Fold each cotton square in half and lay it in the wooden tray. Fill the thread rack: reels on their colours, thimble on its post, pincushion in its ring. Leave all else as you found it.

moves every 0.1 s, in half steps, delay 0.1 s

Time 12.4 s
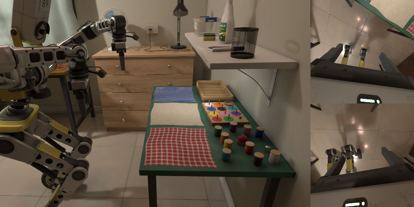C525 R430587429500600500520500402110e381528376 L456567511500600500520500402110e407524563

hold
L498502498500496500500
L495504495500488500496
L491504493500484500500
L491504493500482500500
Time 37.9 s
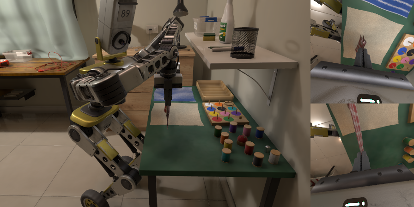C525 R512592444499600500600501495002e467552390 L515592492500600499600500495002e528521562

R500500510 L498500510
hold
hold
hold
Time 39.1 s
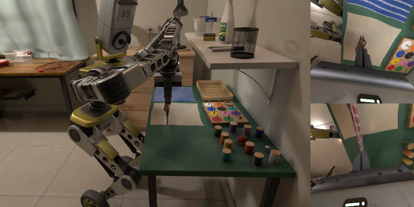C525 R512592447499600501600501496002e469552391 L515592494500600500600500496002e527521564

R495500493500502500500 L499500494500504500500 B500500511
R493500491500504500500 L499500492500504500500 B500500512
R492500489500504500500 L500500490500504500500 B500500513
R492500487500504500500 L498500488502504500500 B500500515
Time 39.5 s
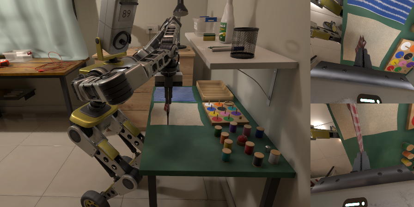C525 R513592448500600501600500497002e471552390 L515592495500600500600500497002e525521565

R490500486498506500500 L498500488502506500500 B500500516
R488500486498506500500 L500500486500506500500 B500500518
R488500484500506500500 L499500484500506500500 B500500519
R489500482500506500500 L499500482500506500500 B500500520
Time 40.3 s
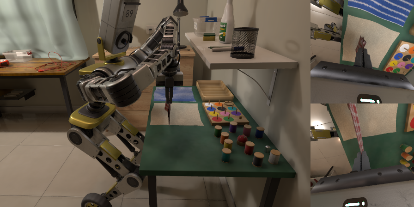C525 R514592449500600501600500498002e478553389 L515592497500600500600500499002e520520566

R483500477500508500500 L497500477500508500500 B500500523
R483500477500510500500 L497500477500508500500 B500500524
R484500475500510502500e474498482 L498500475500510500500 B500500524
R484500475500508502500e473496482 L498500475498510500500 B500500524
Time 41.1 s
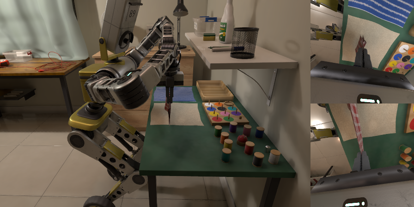C525 R514592449500600500600500499002e483554386 L515592497500600500600500499002e513520567

R483500477500508500500 L497500477500508500500 B500500522
R483500477500508500500 L497500477500510500500 B500500522
R483500477500510500500 L497500477500510500500 B500500521
R483500477500508500500 L499500478500508500500 B500500520
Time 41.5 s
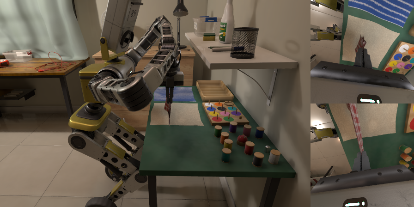C525 R514592449500600501600500499002e486555385 L515591497500600500600500499002e510520567

R483500477500508500500 L499500480500508500500 B500500518
R485500479500508500500 L499500480500508500500 B500500517
R487500480498508502500 L497500481500508500500 B500500516
R489500482498506502500 L499500482500506500500 B500500515
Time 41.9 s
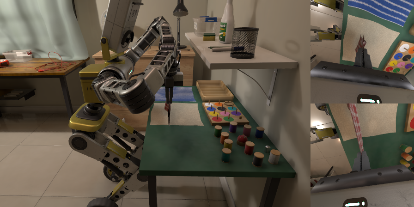C525 R513592449500600501600500498002e487556384 L515591496500600500600500498002e508521567

R488500484500506500500 L499500484500506500500 B500500513
R488500484500506500500 L498500486500506500500 B500500511
R490500486500506500500 L498500486500504500500 B500500510
R492500489500504500500 L500500488502504500500 B500500509
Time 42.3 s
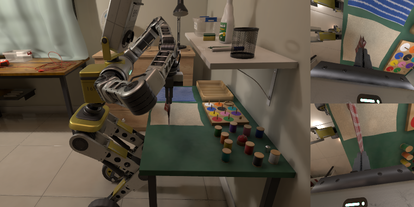C525 R513592448500600500600500497002e488557384 L515591496500600500600500498002e506521566

R492500489500504500500 L500500490500504500500 B500500507
R493498491 L499500492500504500500 B500500505
R495498493500502500500 L499500494
R497500493500502500500 L499500494500502500500
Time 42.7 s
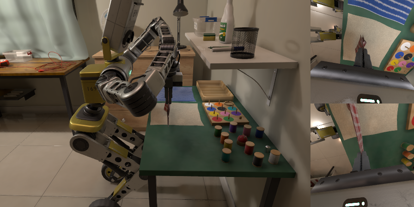C525 R513592448500600501600500497002e487558383 L515591495500600500600500497002e506521565

R497500495500502500500 L499500496500502500500
R498500498 L500500498
R498500498
hold
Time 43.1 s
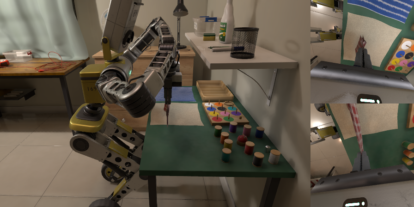C525 R512592447500600501600500496002e486558382 L515591494500600500600500496002e506522564

hold
hold
R500500500 L500500500
R501500504 L501500504
R504498513498502498500 L504498513500502498500
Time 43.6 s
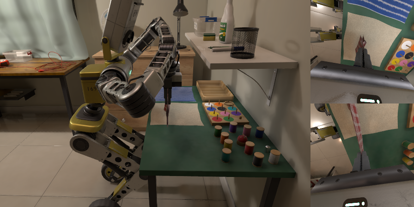C525 R512592447500600501600500496002e487558383 L515591494500600500600500496002e506522564

R508498528499502494500 L508498528499502494500
R515496547499502492500 L515496547499502492500
R520494564500500488500 L518494564500500490500
R524492577498500486500 L522492578500500486500
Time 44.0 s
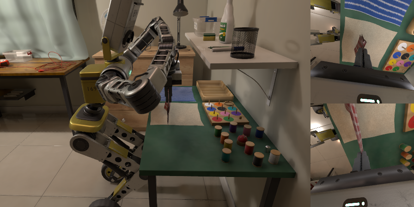C525 R514591454504600500600496494002e495555389 L518591502505600500600495494002e504521574

R526490583500500486500 L525492585500500486500e465500580
R525492585500500486500 L527492585500500486500
R527492585500500484500e549466576 L525492585500500486500
R527490585499500484500e542464579 L525492587500500484500
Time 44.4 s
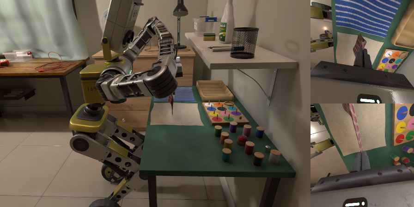C525 R520589473515599499599485494002e508548405 L523589520515599499599485495002e496523592

R527490587500500484500e538470583 L525492587500500484500
R527492585500500484500e532474582 L525492585502500486500
R527492585500500486500e526476583 L525492585500500486500
R527492585500500484500e519478584 L525492585500500484500
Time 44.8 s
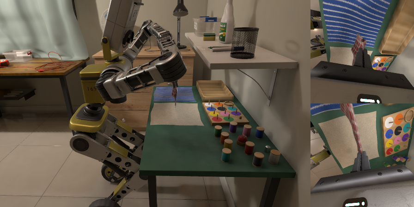C525 R526587491527596498596473494002e515542423 L529587539526596498596474494002e486530609

R530492582499500482500e514480581 L528492581501498482500
R533492572499500480500e507482574 L531494574501498480500
R537494562500500476500 L535494564499500478500
R540494553498498471500 L538496553500500474500
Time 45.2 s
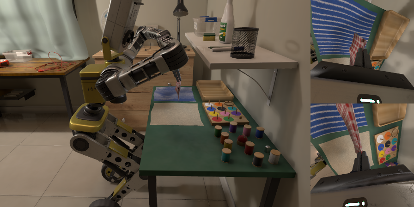C525 R534586510542591497591458495002e517538440 L536586558542591498591458495002e476540621

R544494543499498469500 L544496543499500469500
R547496536499500467500 L547496536499500467500
R547496534499500465500 L547498534499500465500
R547496534499500465500 L547498534497500465500
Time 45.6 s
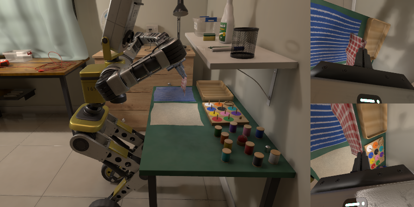C525 R542585518560580496580440496002e517536449 L545585565560580497580440495002e471550626

R548498532499500465500 L547496534497500465500
R550498528499500465500 L550496530499500465500
R555498523499500467500 L553498522499500467500
R560500515499500469500e496502526 L560500515499500469500
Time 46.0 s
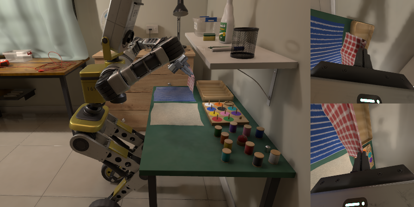C525 R553584525578562496562422496002e516536457 L556584572578562496562422496003e467558630

R566502506498500471500e499504518 L566500508499500469500
R569500499498500473500e502508510 L569500501498500471500
R567502496499500478500 L569502497500500476500
R565506496499500482500 L565504496499500482500
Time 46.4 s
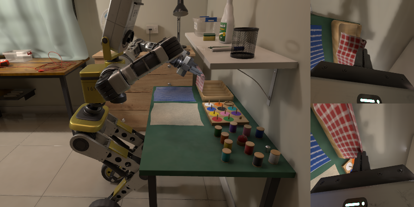C525 R568585526589544495544410497002e517538460 L571585573590544495544410497003e473558628

R561508497500500488500 L561506497500500488500
R555508496 L557508497
R553510496 L553510496
R551510496 L551510498
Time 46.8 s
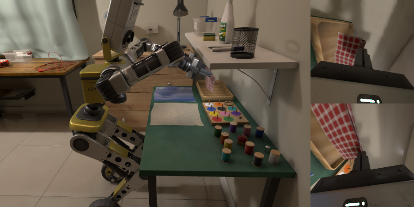C525 R581586525592538494538407497002e519543461 L584586572593538495538407497003e482556624

R551512498 L551510498
R551512498e505516509 L553510498
R551512498 L553512498
R551510498 L551512498
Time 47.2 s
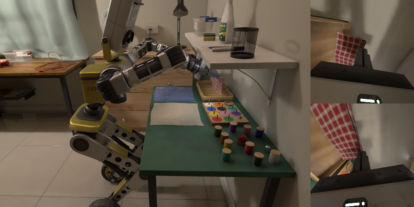C525 R593589524592538494538407497002e520547462 L595589572592538495538407497003e491555619

R549510498 L547510497e532496477
R543508499500498498500 L543508499e528496478
R533506499 L535506499e523500481
R523506497 L522506499e514498488
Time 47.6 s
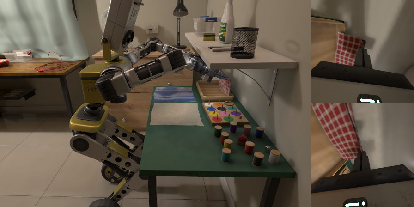C525 R603591524593537495537407498002e521552464 L606591571592538495538407497003e498555614

R512502498 L512502500
R506500501
L500500500498500500500
hold
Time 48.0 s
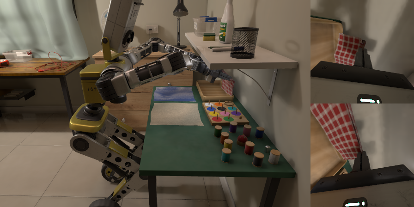C525 R606592524593537495537407498002e521553465 L608592571593538495538407498003e499555613

hold
hold
hold
hold
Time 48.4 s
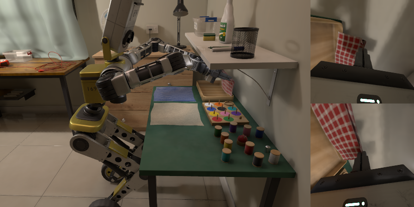C525 R605592524593537495537407498002e521553465 L608592571593538495538407498003e499555613

R498504498500502502500 L500502500
R498508500499502504500 L500508500499500504500
R498516502499500508500 L500516502501500508500
R496522499500500512500 L498520502502500510500e505502497
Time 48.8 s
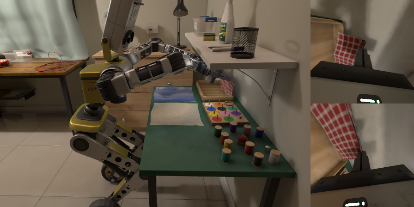C525 R605593524592539494539408498002e521554465 L608593571592540495539408498003e499554612

R494524501500500514500 L494522501500500512500e504506499
R490522502500500514500 L490522502500500514500e502500498
R484518501502500514500 L484520501501500516500
R480514499501500516500 L480516501501500516500
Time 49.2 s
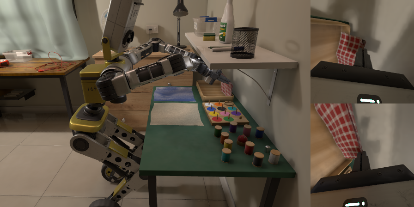C525 R603598524586550495550413497002e522555465 L606598571586550495550413497003e499554612

R476512500501500518500 L475512502501500518500
R473512502501500518500 L473512504501500518500e491492505
R474512500500500516500 L473512502501500516500e493502507
R474514500500500516500 L471516502501500516500e493504507
